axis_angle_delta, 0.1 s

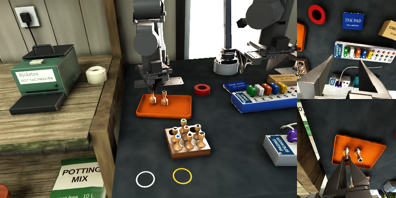R 230 -334 60, 10 3 -99, -20 98 1, 12. L 268 -28 121, -2 2 -100, 1 100 2, 75. Camera 808 -351 369, -86 1 -51, 5 100 -7

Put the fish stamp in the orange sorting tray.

right position: -0.1 0.0 -0.7; gripper: 0.2
left position: 0.0 0.0 0.0
